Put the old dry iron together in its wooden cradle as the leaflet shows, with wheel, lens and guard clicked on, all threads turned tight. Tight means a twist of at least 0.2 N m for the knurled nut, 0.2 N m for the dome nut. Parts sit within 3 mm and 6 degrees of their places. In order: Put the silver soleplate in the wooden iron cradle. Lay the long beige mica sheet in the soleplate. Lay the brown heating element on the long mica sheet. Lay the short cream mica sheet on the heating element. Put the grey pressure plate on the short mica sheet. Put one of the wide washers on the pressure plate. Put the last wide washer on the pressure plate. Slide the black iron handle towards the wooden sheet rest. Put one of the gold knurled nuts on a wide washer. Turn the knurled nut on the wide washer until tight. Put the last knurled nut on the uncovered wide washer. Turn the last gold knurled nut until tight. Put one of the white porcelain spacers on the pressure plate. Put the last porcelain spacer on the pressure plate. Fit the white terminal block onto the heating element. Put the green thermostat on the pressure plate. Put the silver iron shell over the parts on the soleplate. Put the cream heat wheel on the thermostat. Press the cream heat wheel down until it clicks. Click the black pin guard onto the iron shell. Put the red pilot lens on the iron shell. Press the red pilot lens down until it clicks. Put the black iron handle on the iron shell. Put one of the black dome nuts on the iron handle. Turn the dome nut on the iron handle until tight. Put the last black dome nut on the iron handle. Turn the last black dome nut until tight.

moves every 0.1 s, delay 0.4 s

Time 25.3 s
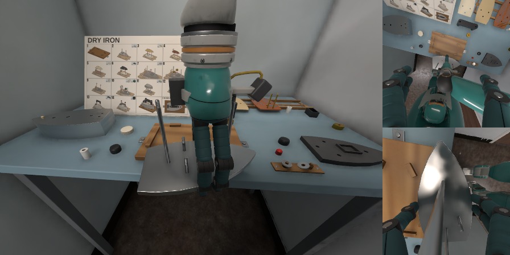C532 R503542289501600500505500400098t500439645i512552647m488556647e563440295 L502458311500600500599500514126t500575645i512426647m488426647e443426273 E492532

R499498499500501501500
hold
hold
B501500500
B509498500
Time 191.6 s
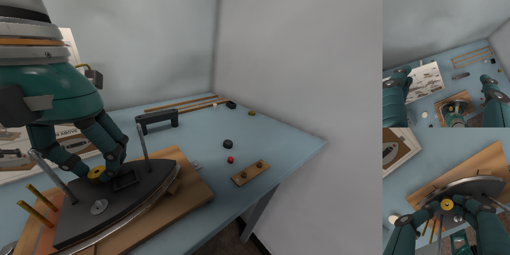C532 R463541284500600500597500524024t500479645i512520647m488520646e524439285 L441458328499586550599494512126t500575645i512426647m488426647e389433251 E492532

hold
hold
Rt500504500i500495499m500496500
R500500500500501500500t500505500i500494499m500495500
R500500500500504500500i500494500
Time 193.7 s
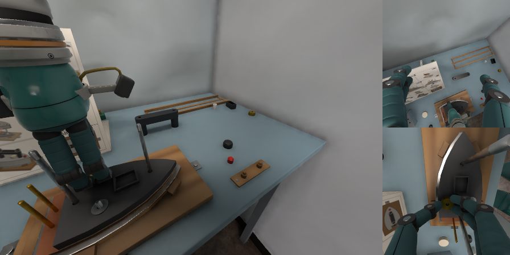C532 R463541284500600500554500416015t500484645i512516646m488516646e517432277 L441458328499586550599494512126t500575645i512426647m488426647e389433251 E492532

R499500500499472500500t500498500i500502500m500502500
R500500499500455500500t500496500i500503500m500504500
R500500499500447500500e509510511
R500500499500445500500
R500500499500445500500i500501500
R500500499500445500500t500499500
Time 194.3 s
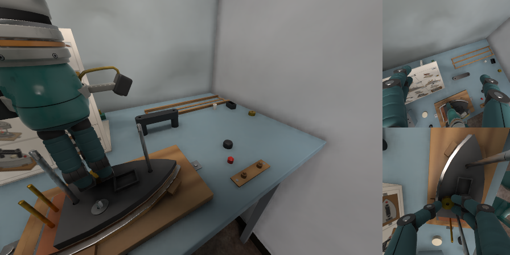C532 R463541284500600500577500436018t500483645i512518647m488518646e520434281 L441458328499586550599494512126t500575645i512426647m488426647e389433251 E492532

R500501499500445500500i500501500
R500501499500449500500e507510507
R500500499500468500500t500499500
hold
R500500500
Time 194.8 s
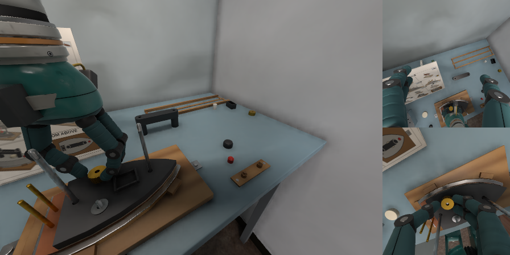C532 R463541284500600500594500534024t500479645i512520647m488521646e525441287 L441458328499586550599494512126t500575645i512426647m488426647e389433251 E492532

R500500500500500500500
hold
R500500500t500503500i500496500m500496500
Rt500504500i500495500
R500500500500501501500i500495500m500495500
R500500500500504501500t500504500i500495500m500495500
R500500500500510500500t500504500i500495500m500501500
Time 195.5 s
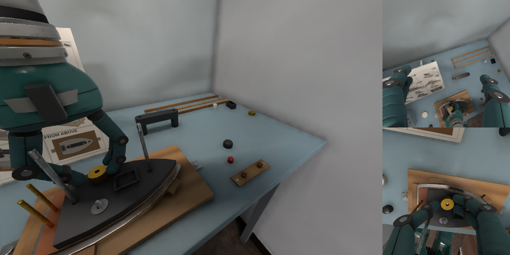C532 R463541284500600500574500567025t500478645i512520647m488521646e526443287 L441458328499586550599494512126t500575645i512426647m488426647e389433251 E492532

R500500500500528500500t500499500i500499499m500499499
R500500500500546500500t500503498i500497498m500496498
R500500501499553500500t500507497i500494497m500492497e490487490
R500500501499555500500t500506498i500495499m500495499
R500499501500555500500t500506498i500495498m500495499
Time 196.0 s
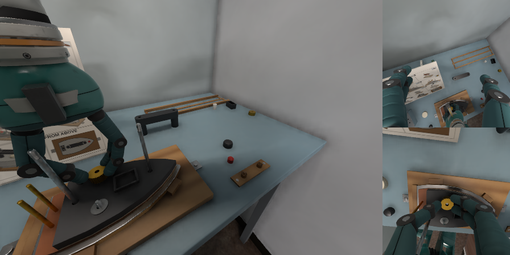C532 R463541284500600500583500557016t500483645i512515647m488517647e525441287 L441458328499586550599494512126t500575645i512426647m488426647e389433251 E492532

R500499501500555499500
R500500501500555500500i500495498
R500500501500551500500
R500499501500532500500
hold
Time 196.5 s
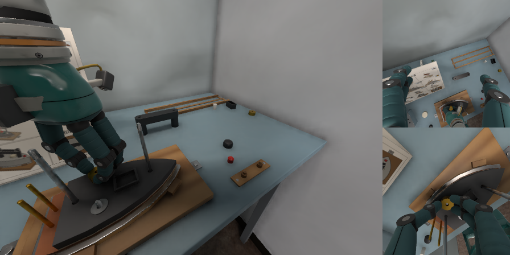C532 R463541284500600500592500461015t500483645i512515646m488516646e520434281 L441458328499586550599494512126t500575645i512426647m488426647e389433252 E492532

hold
Rt500507498i500493498m500493498
Rt500506498i500495498m500495498
R499500500500496500500t500502499i500498499m500498499
R499500500500489500500t500499500i500501500m500501500
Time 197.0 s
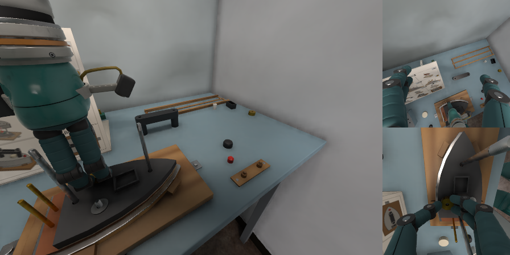C532 R463541284500600500554500416014t500484645i512515646m488516646e517431278 L441458328499586550599494512126t500575645i512426647m488426647e389433252 E492532

R499500500500472500500t500497500i500502500m500502500
R500500499500455500500t500496500i500503500m500503500
R500500499500447500500
R500501499500445500500t500499500m500502500e509511510
R500501499500445500500
R500500499500445500500t500499500i500501500
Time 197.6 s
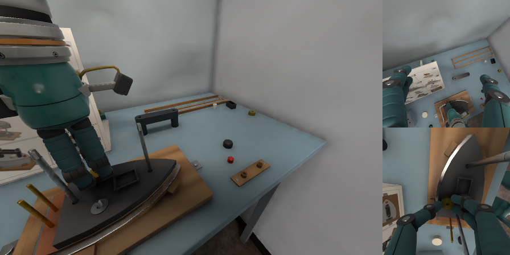C532 R463541284500600500577500436018t500482645i512518647m488518647e520434281 L441458328499586550599494512126t500575645i512426647m488426647e389433252 E492532

R501500499500446500500
R501500499500449500500t500498501i500501500
R500500499500468500500
R499500499500489500500
R500500500
